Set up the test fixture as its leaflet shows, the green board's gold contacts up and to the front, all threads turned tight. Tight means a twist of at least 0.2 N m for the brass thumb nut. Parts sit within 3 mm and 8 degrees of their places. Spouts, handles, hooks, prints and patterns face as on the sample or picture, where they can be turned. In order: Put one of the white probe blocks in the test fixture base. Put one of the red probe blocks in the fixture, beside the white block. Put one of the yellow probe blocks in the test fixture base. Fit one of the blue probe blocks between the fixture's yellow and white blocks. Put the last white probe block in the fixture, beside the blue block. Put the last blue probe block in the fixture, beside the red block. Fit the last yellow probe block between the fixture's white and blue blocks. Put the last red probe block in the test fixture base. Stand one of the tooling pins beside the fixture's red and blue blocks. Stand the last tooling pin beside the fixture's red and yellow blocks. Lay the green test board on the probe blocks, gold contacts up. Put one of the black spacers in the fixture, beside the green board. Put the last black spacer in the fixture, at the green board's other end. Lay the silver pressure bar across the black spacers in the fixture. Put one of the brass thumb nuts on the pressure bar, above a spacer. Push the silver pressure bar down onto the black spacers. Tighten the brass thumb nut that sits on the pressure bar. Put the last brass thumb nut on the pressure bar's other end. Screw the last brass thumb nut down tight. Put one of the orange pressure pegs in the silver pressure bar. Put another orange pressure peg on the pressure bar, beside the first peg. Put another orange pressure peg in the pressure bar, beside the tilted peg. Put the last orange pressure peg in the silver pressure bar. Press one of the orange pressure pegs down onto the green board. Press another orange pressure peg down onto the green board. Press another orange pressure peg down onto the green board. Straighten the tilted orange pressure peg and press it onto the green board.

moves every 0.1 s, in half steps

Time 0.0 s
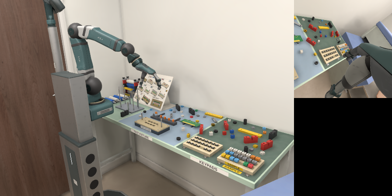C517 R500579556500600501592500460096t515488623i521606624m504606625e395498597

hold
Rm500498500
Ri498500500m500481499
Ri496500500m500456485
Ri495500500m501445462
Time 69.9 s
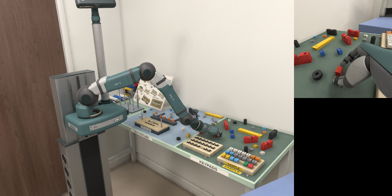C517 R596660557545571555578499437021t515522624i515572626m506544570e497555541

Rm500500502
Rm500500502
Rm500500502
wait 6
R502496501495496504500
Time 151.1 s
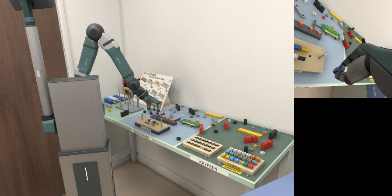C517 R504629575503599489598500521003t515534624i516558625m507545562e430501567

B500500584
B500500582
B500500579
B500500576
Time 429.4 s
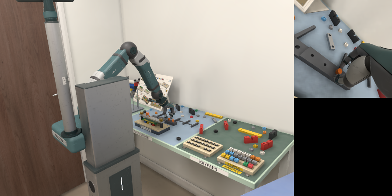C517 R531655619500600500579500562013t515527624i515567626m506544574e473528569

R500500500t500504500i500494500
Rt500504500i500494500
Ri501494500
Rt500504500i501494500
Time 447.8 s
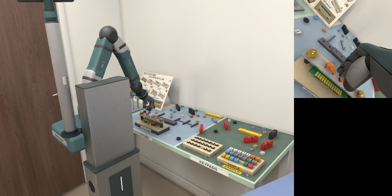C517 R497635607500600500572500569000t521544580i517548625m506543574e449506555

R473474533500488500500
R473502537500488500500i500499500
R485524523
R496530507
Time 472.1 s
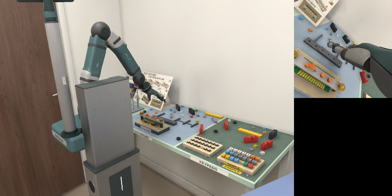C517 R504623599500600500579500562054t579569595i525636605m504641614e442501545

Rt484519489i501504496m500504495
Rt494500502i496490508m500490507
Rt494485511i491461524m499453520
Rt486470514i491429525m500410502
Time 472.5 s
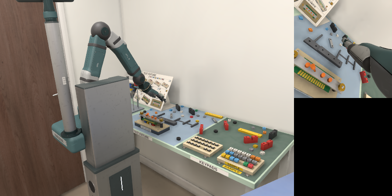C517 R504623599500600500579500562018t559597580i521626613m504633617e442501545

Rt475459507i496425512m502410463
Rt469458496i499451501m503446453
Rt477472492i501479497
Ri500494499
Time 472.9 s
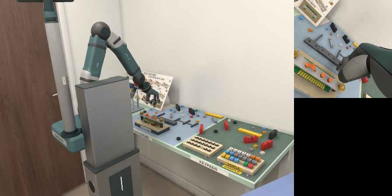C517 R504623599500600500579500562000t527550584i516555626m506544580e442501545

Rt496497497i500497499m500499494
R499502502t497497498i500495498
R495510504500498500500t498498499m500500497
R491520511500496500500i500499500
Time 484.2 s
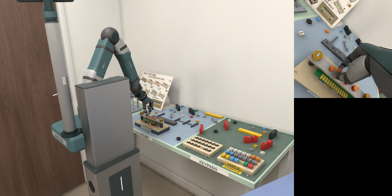C517 R495639609498600501572500569002t516533625i516558626m506544566e451508559

R506496494500502500500
R504496493500502500500
R506496492500502500500
R507498493500502500500
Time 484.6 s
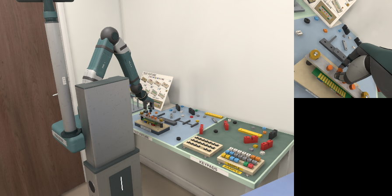C517 R496639608499600501573500568002t516533625i516558626m506544566e451507558

R506498494500502500500
R503500495
R503500495
hold
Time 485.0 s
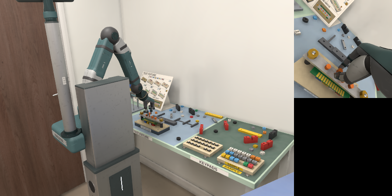C517 R497639607499600501574500568002t516533625i516558626m506544566e451507557

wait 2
R500500500t500510497i501491497
Rt501512496i502488496m500501498
Rt501513496
R500502500i502487496m500501498
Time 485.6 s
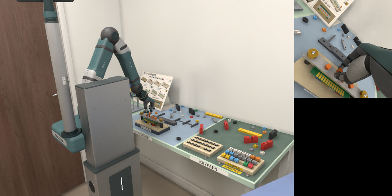C517 R497639607499600501574500568002t516534624i516558626m506545565e451507557

R500504500m500500498
R500504500
hold
hold
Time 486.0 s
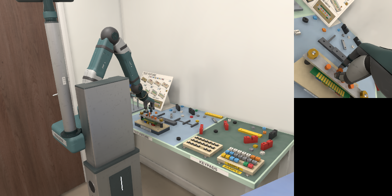C517 R497639607499600501574500568002t516534624i516557626m507545563e451507557

R501500498
R501496498
hold
R500498500
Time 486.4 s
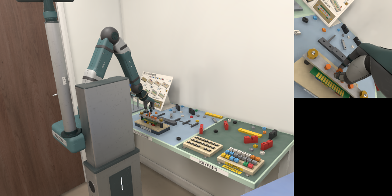C517 R497639607499600501574500568002t516534624i516557626m507545563e451507557

hold
hold
R500498500504502498500
R499496497508504496500
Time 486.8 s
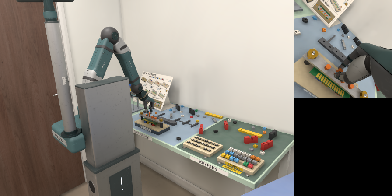C517 R497638607499600502574499567002t516534624i516557626m507545563e451507557

R499496497511504495500
R499496497509504494500
R499498497507502497500
hold
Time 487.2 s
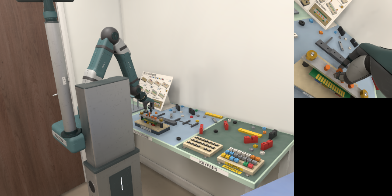C517 R497638607503600508576493565002t516534624i516557626m507545563e451507557

R500498500500500500500
hold
hold
R502500501
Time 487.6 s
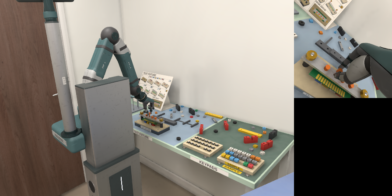C517 R497638607503600508576493565002t516534624i516557626m507545563e451507557

hold
R500502500
R500504500
R500504500
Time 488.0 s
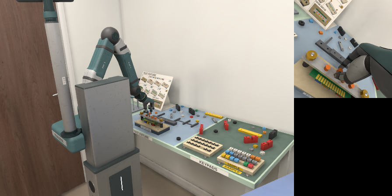C517 R497638607503600508576493565002t516534624i516557626m507545563e451507557

hold
hold
R501504498t502520492i503480491m500500501
R501504496t503530487i505471485
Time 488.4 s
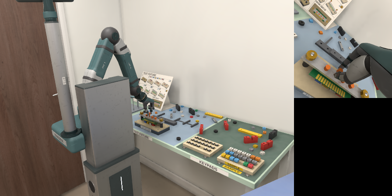C517 R497639607503600508576493565001t516534624i516557626m507545563e451507557

Rt503531486i506470484
Rm500500499
R500504500
R500506500
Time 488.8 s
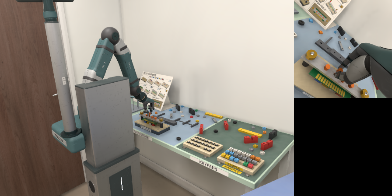C517 R497639607503600508576492565001t516535624i516557626m507545563e451507557

R500508500
hold
hold
R501506498
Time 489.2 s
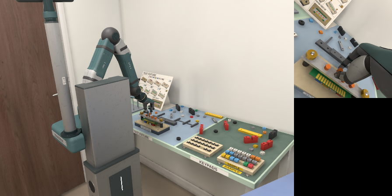C517 R497639607503600508576492565001t516535624i516557626m507545563e452508558

hold
hold
R500508500
R500510500
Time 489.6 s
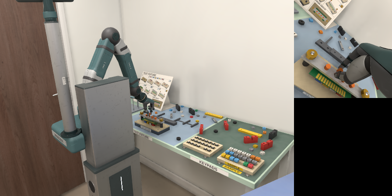C517 R497639607503600508576492565001t516535624i516557626m507545563e452508558

R500510500
R500510500
hold
hold
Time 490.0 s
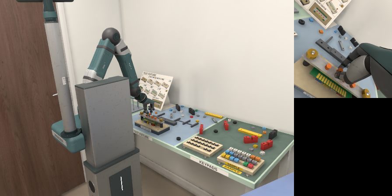C517 R497640607503600508576492565001t516535624i516557626m507545563e452508558

hold
R501510498
R499512497
R500514500
R500514500
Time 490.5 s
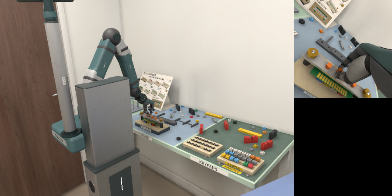C517 R497641607503600508576492565001t516535624i516557626m507545563e453509559

R500512500
R501512498
hold
hold
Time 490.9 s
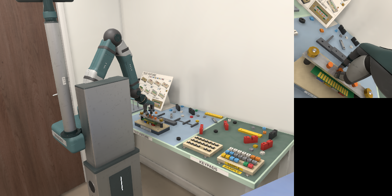C517 R497642607503600508576492565001t516535624i516557626m507545563e454510560

R500506500
hold
Rt503523491i504477489
R500504500t501508498i501492498
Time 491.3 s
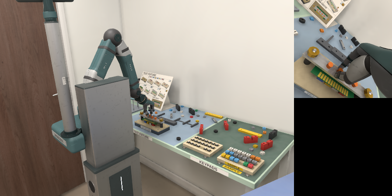C517 R497642607503600508576492565001t516535624i516557626m507545563e454510560

Rt500499500i500501500
Rt500497500i500503500
R501504498t500495500i500504500
Rt499491500i499510499m500499505
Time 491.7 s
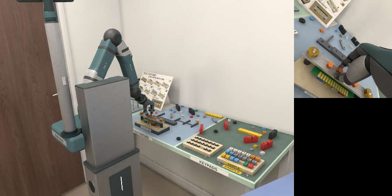C517 R497642607503600508576493565005t516532624i516560626m507545563e454510560

R498500499t499490500i499508499m500499504
R498488499t499495500m500499508
R500474500t499500500
R500468500t500502500m500501504
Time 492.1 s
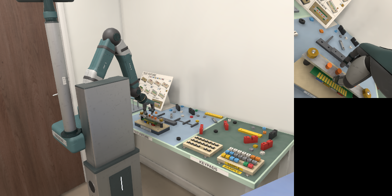C517 R497640607503600508576493565016t515524624i515568625m507543571e452508558

R500470500t500502500i500499500m500500502
R500480500m500500502
hold
Rm499500502
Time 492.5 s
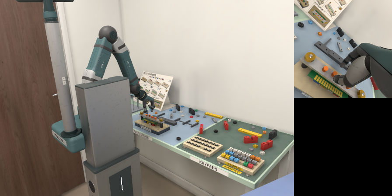C517 R497635607503600508576493565014t515526624i515567625m507543573e449506555

hold
Ri500500501m500500501
Rt515505500i500509501m500502504
Rt539524492i500534497m499511532
Rt549544477i506561483m497554551
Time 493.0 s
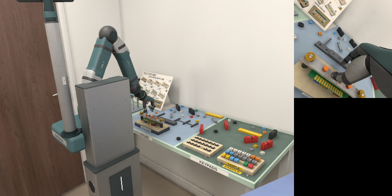C517 R497636607503600508576493565014t533532624i515580626m506544585e449506555

Rt535557462i510560474m497598528
Rt502558456i509539476m500596493
Rt488538470i506516486
Rt489514490i502504496m501511492
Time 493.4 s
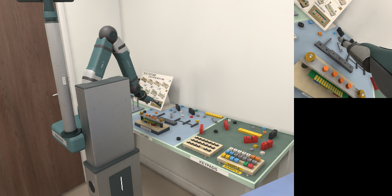C517 R497636607503600508576493565030t563599576i525640600m504648607e449506555

Rt497499503i498494507m500493506
Rt497485511i492464525m499453520
Rt488472513i491431528m500412500
Rt476461507i495420515m502413467
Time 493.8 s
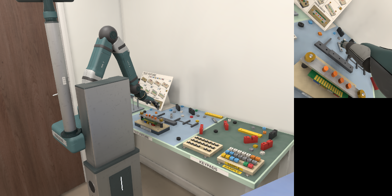C517 R497636607503600508576493565000t554588587i518606624m503597625e449506555

Rt469458495i499446502m503446453
hold
Rt487484495i500494499
Ri500497499m500499494
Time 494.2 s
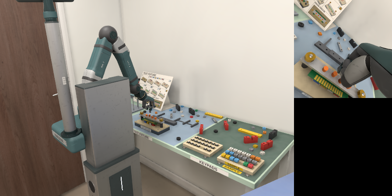C517 R497636607503600508576493565000t525548582i517553626m506544579e449506555

Rt496496498i500495499m500500495
R502502501496498502500
R502504501491494503500i500497499
R502504501488492504500
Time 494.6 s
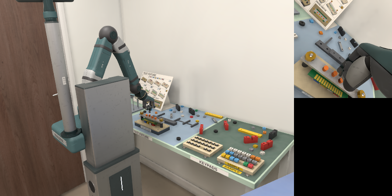C517 R497636607502600506575495566000t521545580i517549625m506544574e449506555

R502506501489492502500
R502510501493496503500
R501516498
R499518497
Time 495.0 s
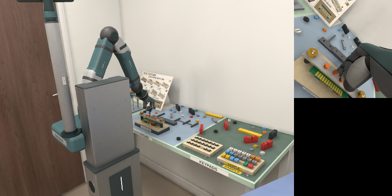C517 R497638607499600499572501569000t521544580i517548624m506544574e451507557

R498520496
R498526496500500500500
R499526497
R497524498
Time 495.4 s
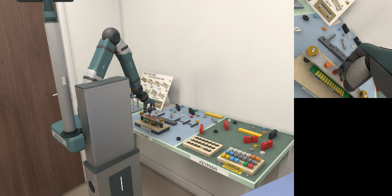C517 R498640607500600501572499569000t521544580i518543622m506544574e452508558

R493524496i499505502
hold
Ri499507503
R493522496
R493510496i499508503
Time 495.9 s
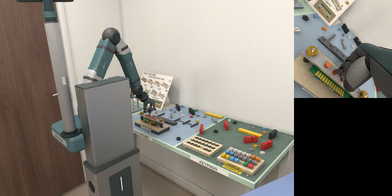C517 R498640607500600501573499569000t521544580i518543623m506544574e452508558

R496494495i498510503
R502464494
R509436489500502500500
R521430476500508500500i500501500
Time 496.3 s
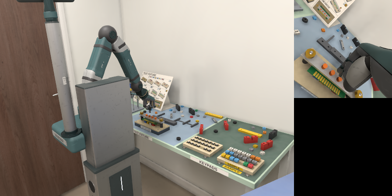C517 R498635606500600499573501569000t521544580i517548625m506544574e447504553

R530440465500512500500i500499500
R533458469500512500500i500501501
R525474476500508500500i500501501
R513488487500504500500
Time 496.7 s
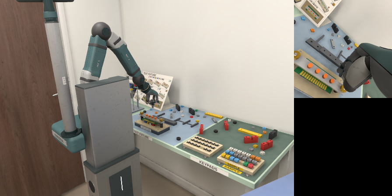C517 R503624600500600500578500563000t521544580i517547624m506544574e442501545

R504496493
hold
hold
hold
Rt500500508i499508502m500500504
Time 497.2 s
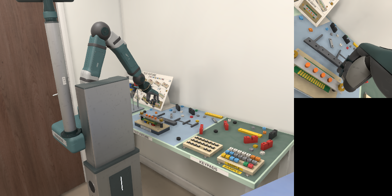C517 R504623599500600500578500562000t521544580i517548624m506544574e442501545

Rt498492529i499527505m499502521
Rt496468542i501540503m498522542
Rt495450533i503545498m498555544
Rt497455514i505532495m499553527
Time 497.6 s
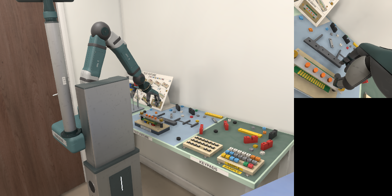C517 R504623599500600500578500562044t517516623i518586629m504565618e442501545

Rt499472501m500539508
Rt500488498m500518500
hold
hold
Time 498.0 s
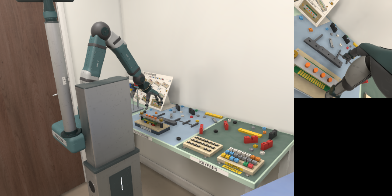C517 R504623599500600500578500562096t516489623i521601626m504605626e442501545

hold
hold
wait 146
R499490490500502500500
R500480478500504500500
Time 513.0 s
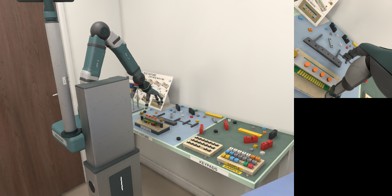C517 R504622598500600500579500561096t516488623i521601626m504606625e441500544

R498466463500508500500
R498458456500510500500
R498462460500508500500
R498474470500506500500
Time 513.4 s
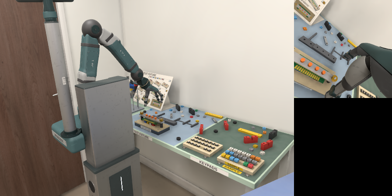C517 R504614590500600500582500557096t516488623i521601626m504606625e433498537

R501486484
hold
hold
hold
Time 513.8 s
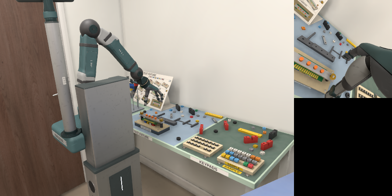C517 R504613588500600500583500556096t516488623i521601626m504606625e431497535

hold
hold
hold
hold
